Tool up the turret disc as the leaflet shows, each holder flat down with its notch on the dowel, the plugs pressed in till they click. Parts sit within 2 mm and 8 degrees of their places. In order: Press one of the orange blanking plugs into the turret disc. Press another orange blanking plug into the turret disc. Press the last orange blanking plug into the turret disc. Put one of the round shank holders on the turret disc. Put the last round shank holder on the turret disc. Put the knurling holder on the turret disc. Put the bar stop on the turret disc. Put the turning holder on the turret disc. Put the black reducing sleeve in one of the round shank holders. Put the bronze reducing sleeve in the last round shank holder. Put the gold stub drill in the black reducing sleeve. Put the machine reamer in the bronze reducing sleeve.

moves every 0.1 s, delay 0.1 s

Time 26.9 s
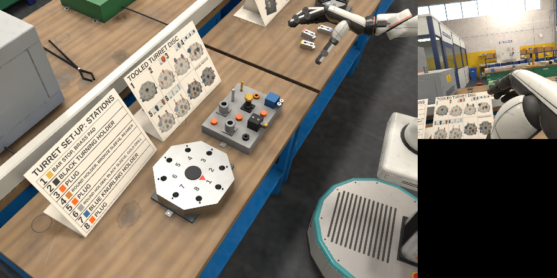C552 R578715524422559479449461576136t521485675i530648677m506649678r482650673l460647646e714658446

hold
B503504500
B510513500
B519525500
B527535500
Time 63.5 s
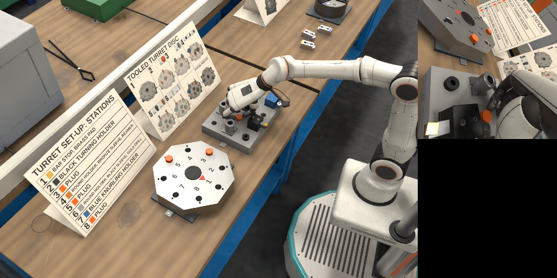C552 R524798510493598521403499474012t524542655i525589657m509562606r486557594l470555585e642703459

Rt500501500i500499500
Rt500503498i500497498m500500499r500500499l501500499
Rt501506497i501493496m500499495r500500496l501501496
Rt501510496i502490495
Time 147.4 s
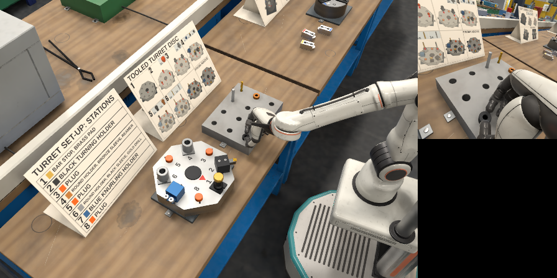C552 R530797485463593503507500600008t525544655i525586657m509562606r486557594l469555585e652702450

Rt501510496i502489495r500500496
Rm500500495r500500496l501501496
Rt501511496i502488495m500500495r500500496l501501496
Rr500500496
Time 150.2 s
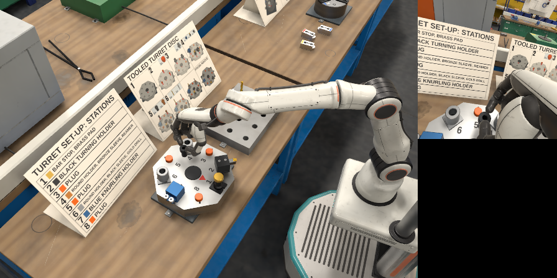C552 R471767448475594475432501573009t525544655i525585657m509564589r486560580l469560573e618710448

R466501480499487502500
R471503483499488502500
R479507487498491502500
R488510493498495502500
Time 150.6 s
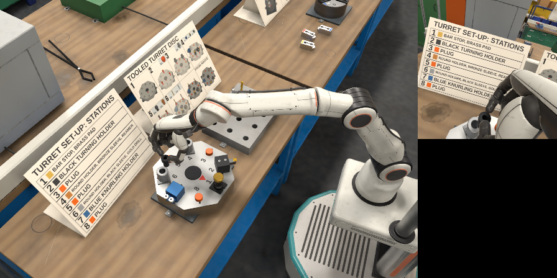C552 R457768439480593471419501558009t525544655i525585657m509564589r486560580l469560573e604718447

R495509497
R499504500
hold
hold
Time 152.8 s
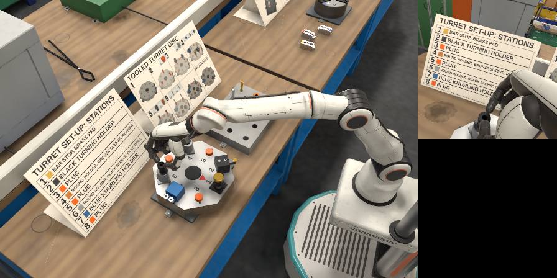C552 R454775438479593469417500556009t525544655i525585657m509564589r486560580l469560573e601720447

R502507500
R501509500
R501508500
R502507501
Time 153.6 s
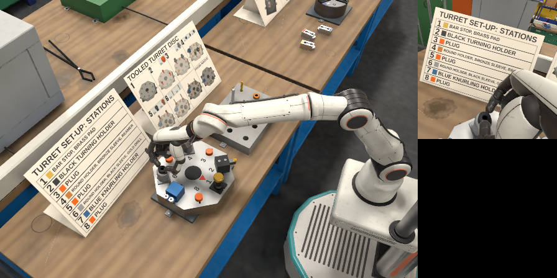C552 R454781437479593469417500556009t525544655i525585657m509564589r486560580l469560573e601720447

hold
Rt500506498i501494497
R502498501t500500501i500499500
Rt500499500i500501500
Rt500498500i500502500
R501498500t500497500i500503500
Rt499494499i499508499m500499506r500500504l501497503
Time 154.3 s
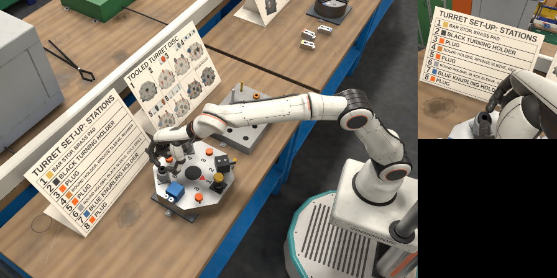C552 R454781438479593469417500556011t525543655i525586657m509564589r486560580l469560573e602720447

Rt499491499i499511499m500499508r500498505l500498504
Rt499494500i499509499m500500508r500497511l501497508
Rt499498500m499500508r500498508l500499505
Rm499499507r500500506
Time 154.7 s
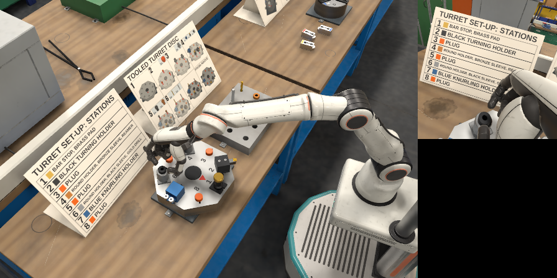C552 R454781437479593469417500556024t524535655i524597656m509563598r486557588l469556579e601720447

Rm500499506r500500503l500500502
Rr500500503l501500502
R502497502l501500502
R506490506l501500502
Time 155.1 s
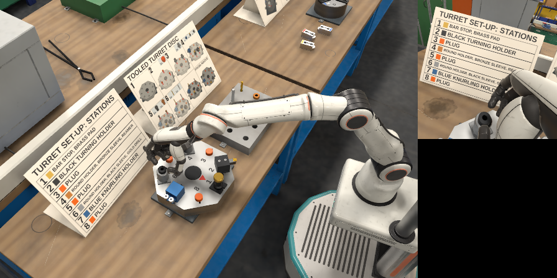C552 R454781437479593469417500556024t523535655i524598656m509562605r486557593l469556582e601720447

R512484512500501500500
R520485522500502501500l500499502
R528492532500503500500
R533496539500504500500
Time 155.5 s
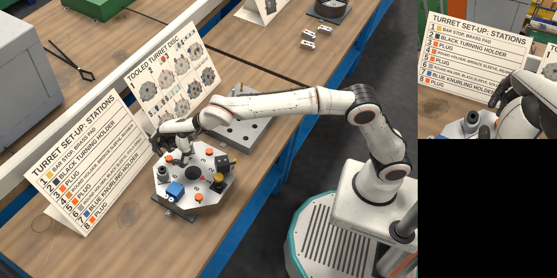C552 R460776444477592469419499558024t523535655i524598656m509562605r486557594l470556584e607716449

R535497540500504500500
R537499542500505499500
R537499542500505499500
R537499541500504499500
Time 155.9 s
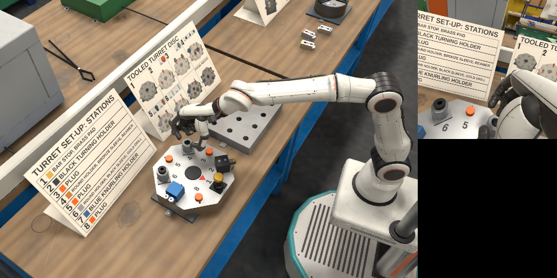C552 R475775462475592471423499564024t523535655i524598656m509562605r486557594l469555585e621709453

R537499542500504499500
R537499542501505499500
R538499542501505498500
R537499542500504499500
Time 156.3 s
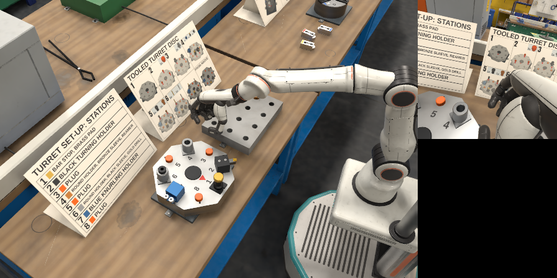C552 R491775480473592472427499569024t523535655i524598656m509562605r486557594l469555585e634704455

R536499542500504499500
R536499542501505499500
R537499542501505499500
R537499542500504499500
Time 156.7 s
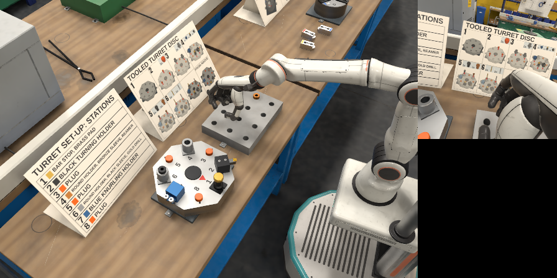C552 R507775498471592474432499574024t523535655i524598656m509562605r486557594l469555585e645702454

R537499542500504498500
R537500543501505498500
R536500541501505499500
R537500542500505499500
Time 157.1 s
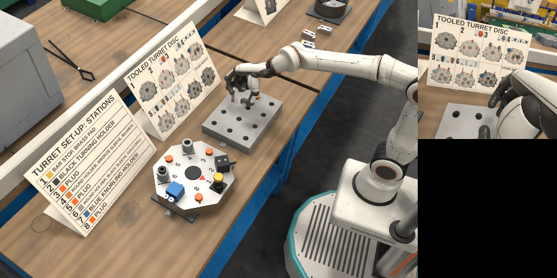C552 R523775516470592476437500578024t523535655i524598656m509562605r486557594l469555585e652702453

R536501541500504499500
R534508539501504499500
R531517535501504499500
R523526527500503499500
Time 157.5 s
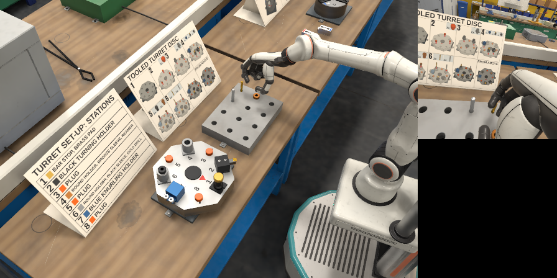C552 R538778533468592478442500582024t523535655i524598656m509562605r486557594l469555585e654702452

R516532518500502499500
R508531509501502499500
R504525503
R501515500
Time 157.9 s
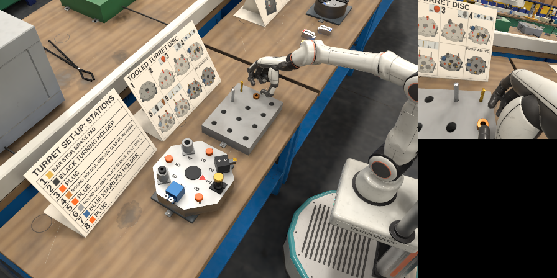C552 R544790540468592478445500583024t523535655i524598656m509562605r486557594l469555585e652702454

hold
hold
hold
hold
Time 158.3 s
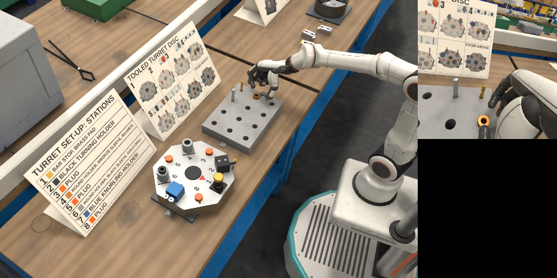C552 R545793540468593479445500583024t523535655i524598656m509562605r486557594l469555585e651702455

hold
R500500499
hold
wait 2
R500504500500500501500
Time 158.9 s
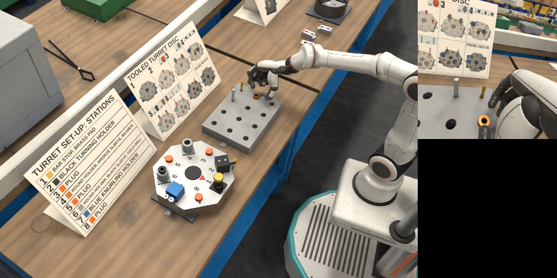C552 R544793540469593479445500583024t523535655i524598656m509562605r486557594l469555585e651702455

R500509500
R501511500
R501508499
hold
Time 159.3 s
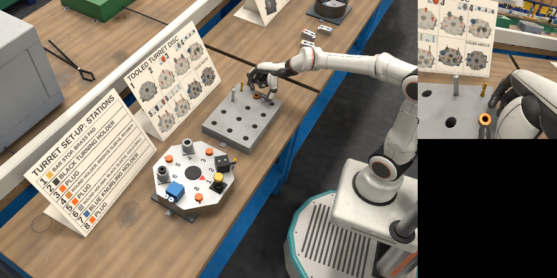C552 R544797540468592479445500583024t523535655i524598656m509562605r486557594l469555585e651702456

hold
hold
R500500500t501505500i500495500
hold
Ri500495500
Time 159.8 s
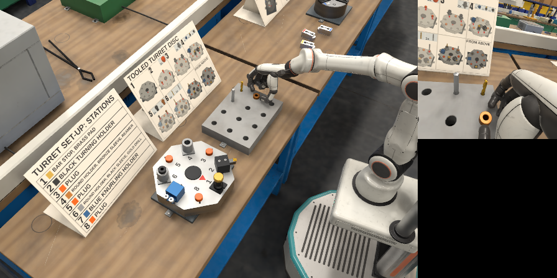C552 R544798540468592479445500583022t524536655i524597656m509562605r486557594l469555585e650702456

Rt500502500i500495500
Rt500502500i501495500
Rt500502500i501495500
Rt500503500i501495500
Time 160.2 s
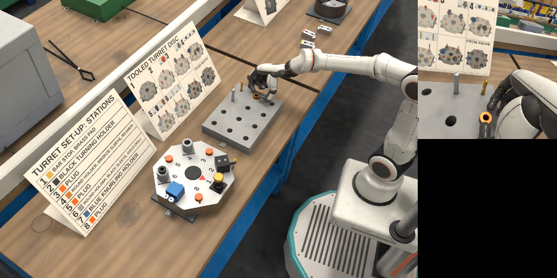C552 R544798540468592479445500583014t524541655i525590656m509562605r486557594l469555585e650702456

Rt500503500i500495500
Rt500504500i500495500
Rt500504500i499500500
Rt500501499i500498499
Rt501505497i501494497m500500497r500501496l501501497
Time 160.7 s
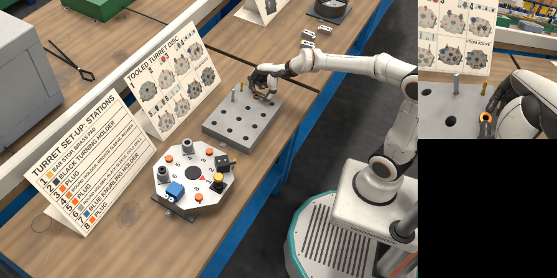C552 R544797540468592479445500583009t524544655i525586657m509562605r486557594l469555585e650702456

Rt501509496i502490495m500499495r500500496l501501496
Rt501510496i502490495r500500496
Rt501511496i502488495m500500495r500500496l501501496
Rm500500495r500500496
Rr500500496l501501497
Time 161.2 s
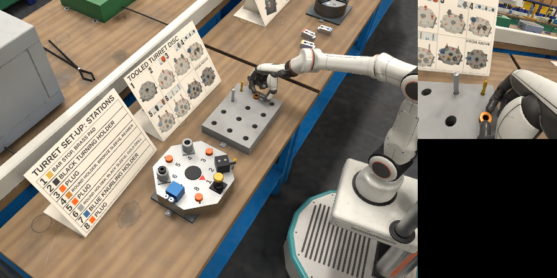C552 R544798540468592479445500583008t524544655i525585657m509561599r486557589l470557580e650702456

Rt501512495i502489495m500500496r499501496l500501497
Rm500500496r499501496l500501497
R501496499
R501490499m500501497r500501497l500501497
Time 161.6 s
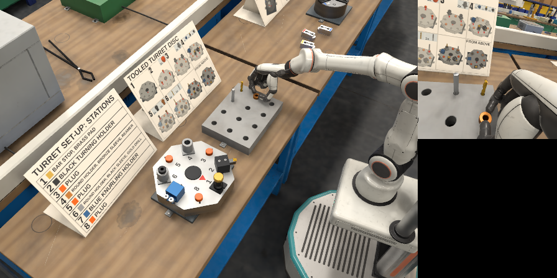C552 R544797540468592479445500583008t524544655i525585657m509562593r486558584l470558576e650702456

R500482500
R500476500m500502498r500502498l500501498
R500470499
R498464497m500501498r499502499
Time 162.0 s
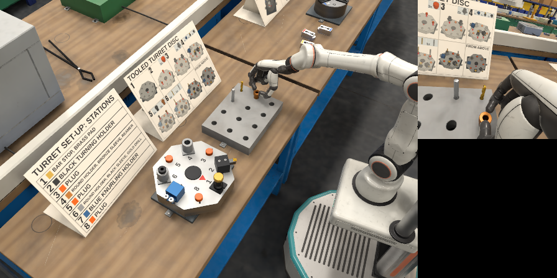C552 R544791540468592479445500583009t524544655i525585657m509563590r486559581l469559573e652702454

R493457492500499500500
R486455485500498500500
R478462476500497500500
R470474468500496500500
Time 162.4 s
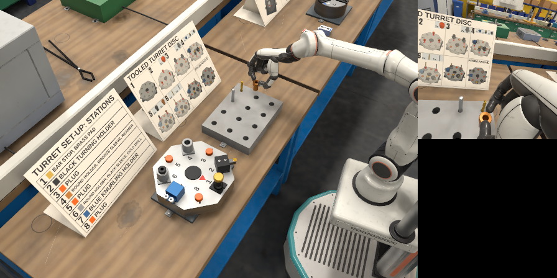C552 R541774536468592479444499583009t524544655i525585657m509564589r485561580l469560572e655702451

R464487463499495500500
R461495460499495500500
R462499459500496501500
R462499459500496501500
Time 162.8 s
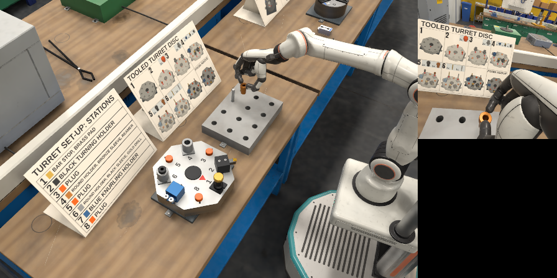C552 R526767521470593477439500579009t524544655i525585657m509564588r485561580l469560572e653702452

R462499459499495501500
R462500460499495501500
R463499460499496501500
R462499458499496501500
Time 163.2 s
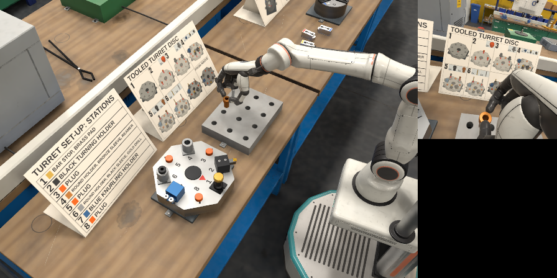C552 R509767504472593475434500575009t524544655i525585657m509564588r485561580l469560572e646702455

R462499459500495502500
R463499460500495502500
R464499461499496501500
R466500464499496501500
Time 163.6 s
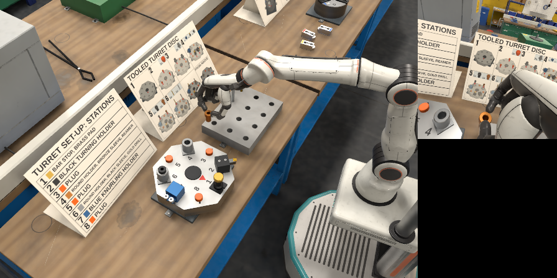C552 R492767486473593474429500571009t524544655i525585657m509564588r485561580l469560572e635704456

R470501468499496501500
R475503473499497502500
R481507479500498502500
R490511488
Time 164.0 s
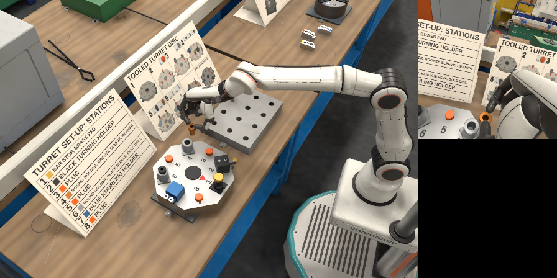C552 R478768471475593472426500567009t524544655i525585657m509564588r485561580l469560572e624708455

R496510495
hold
R501499501
hold
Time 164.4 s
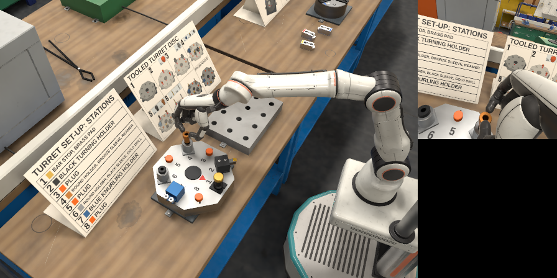C552 R474772468474592472425499566009t524544655i525585657m509564588r485561580l469560572e621709454

hold
hold
R502499501
R503499501
hold
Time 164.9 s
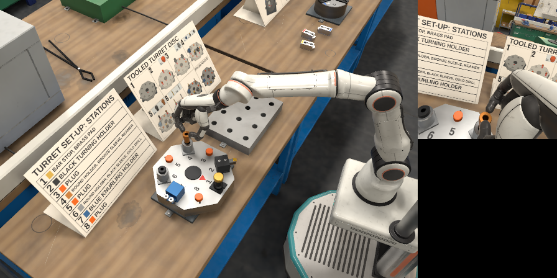C552 R474772468474592472425499566009t524544655i525585657m509564588r485561580l469560572e621709454

R502498501
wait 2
R501500500499500500500
R501502500
R501503501
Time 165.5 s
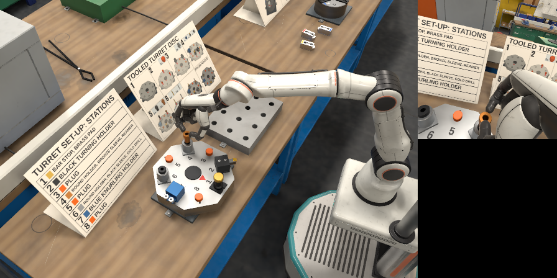C552 R475772468474592471425500566009t524544655i525585657m509564588r485561580l469560572e622708454

R501504501
R501504501
R501504500
hold
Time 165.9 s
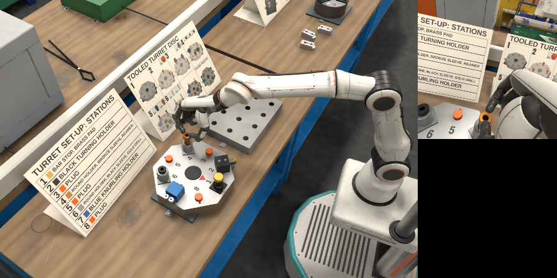C552 R474775468474592471425500566009t524544655i525585657m509564588r485561580l469560572e621709455

hold
hold
R501503501
R501508500
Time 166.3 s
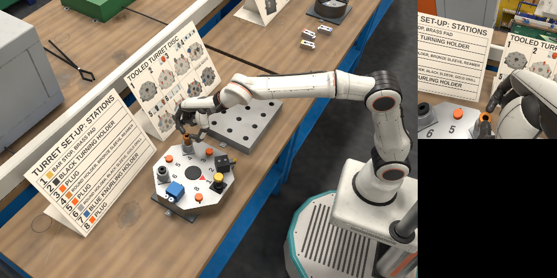C552 R474775468474592471425500566009t524544655i525585657m509564588r485561580l469560572e621709454

R502510500
R502508500
R502507501
R501506501
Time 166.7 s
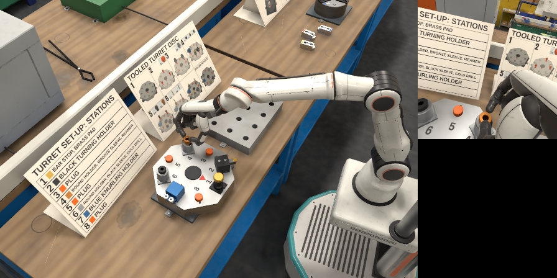C552 R475780468474592471425500566009t524544655i525585657m509564588r485561580l469560572e621709455

R501504501
hold
R501500500
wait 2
Rt501506498i501494497
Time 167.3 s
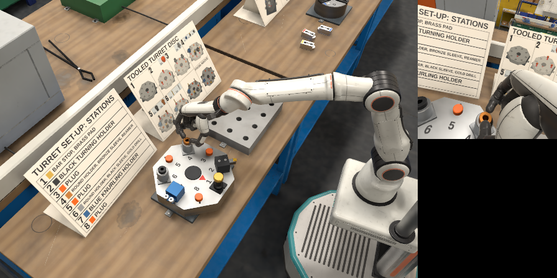C552 R474781468474592471425500566009t524544655i525585657m509564588r485561580l469560572e620709455

R502499500t500500501i500499500
Rt500499500i500501500
Rt500498500i500502500
R501499500t500497500i500503500
Rt500496500i499504500
